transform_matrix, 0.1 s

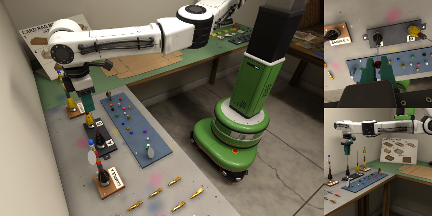R 968 42 1044, 0 0 -100, 0 -100 0, 13. Base. Camera 1029 573 1447, -42 -63 -65, -84 55 0
matrix: 1.000 -0.001 -0.001 0.968 -0.001 -1.000 0.002 0.042 -0.001 -0.002 -1.000 1.044; gripper: 0.013
base: 0.000 0.000 0.000

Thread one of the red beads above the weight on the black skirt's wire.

matrix: 1.000 -0.002 0.000 0.967 -0.002 -1.000 0.002 0.042 0.000 -0.002 -1.000 1.008; gripper: 0.000
